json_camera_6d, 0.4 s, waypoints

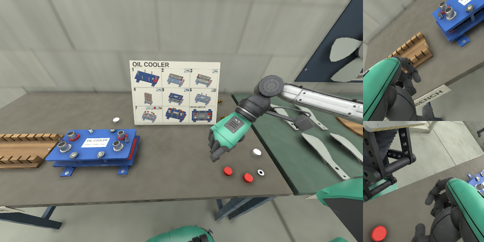R 127 107 381, -4 72 69, -83 37 -43, 21, tips 16 21 107, 17 72 107, 6 43 74, -10 40 66, -21 39 59. L -524 201 226, -3 72 69, 9 69 -72, 28, tips 16 -17 107, 16 -76 107, 7 -44 74, -10 -40 66, -22 -39 60. Base. Head -15 36. Camera 1297, 3 -73 -68
{"right": {"position": [0.127, 0.107, 0.381], "rotation": [0.562, 0.589, -0.581, -0.826, 0.367, -0.427], "gripper": 0.021, "thumb": [0.016, 0.021, 0.107], "index": [0.017, 0.072, 0.107], "middle": [0.006, 0.043, 0.074], "ring": [-0.010, 0.040, 0.066], "little": [-0.021, 0.039, 0.059]}, "left": {"position": [-0.524, 0.201, 0.226], "rotation": [0.995, -0.046, 0.086, 0.094, 0.689, -0.719], "gripper": 0.028, "thumb": [0.016, -0.017, 0.107], "index": [0.016, -0.076, 0.107], "middle": [0.007, -0.044, 0.074], "ring": [-0.010, -0.040, 0.066], "little": [-0.022, -0.039, 0.060]}, "base": [0.000, 0.000, 0.000], "head": [-0.263, 0.629]}

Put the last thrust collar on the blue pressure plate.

{"right": {"position": [0.270, 0.151, 0.415], "rotation": [0.841, 0.387, -0.378, -0.540, 0.564, -0.624], "gripper": 0.021, "thumb": [0.016, 0.021, 0.107], "index": [0.017, 0.072, 0.107], "middle": [0.006, 0.043, 0.075], "ring": [-0.010, 0.040, 0.066], "little": [-0.021, 0.039, 0.059]}, "left": {"position": [-0.524, 0.201, 0.226], "rotation": [0.995, -0.045, 0.087, 0.094, 0.688, -0.719], "gripper": 0.028, "thumb": [0.016, -0.018, 0.107], "index": [0.016, -0.076, 0.107], "middle": [0.007, -0.044, 0.074], "ring": [-0.010, -0.041, 0.066], "little": [-0.022, -0.039, 0.060]}, "base": [0.000, 0.000, 0.000], "head": [-0.263, 0.629]}
